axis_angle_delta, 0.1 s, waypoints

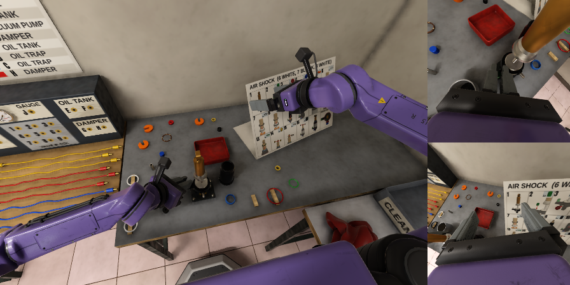R 517 -265 289, 71 34 -62, 43 -90 0, 94. L 399 16 88, 46 -54 -70, -76 -65 0, 12. Base. Camera 122 -15 651, 59 -13 -80, -22 -98 0

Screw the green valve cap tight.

right position: 0.0 -0.1 0.0
left position: -0.2 -0.1 -0.2; rotation: 0.01 0.00 -1.00 31.1; gripper: 0.0
base: 0.0 0.0 0.0
